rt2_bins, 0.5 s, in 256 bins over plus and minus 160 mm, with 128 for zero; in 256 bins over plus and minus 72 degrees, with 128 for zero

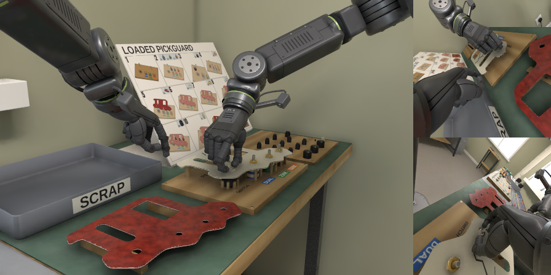R 433 40 29, -2 4 -100, -39 92 4, 11, tips 15 22 90, 14 56 91, 6 36 61, -8 34 54, -18 33 49. L 496 190 66, 13 4 -99, -27 96 0, 0, tips 28 -66 80, 24 -92 102, 5 -33 54, -8 -32 50, -19 -32 46. Base. Camera -68 461 273, 78 -57 -26, -59 -81 1

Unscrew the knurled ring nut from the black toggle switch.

0 131 126 127 129 128 95 231 128 130 128 128 127 128 128 128 129 128 128 129 128 128 129 128 128 128 128 128 128 254 128 128 128 128 128 128 128 128 128 128 128 128 128 128 128 128 128 128
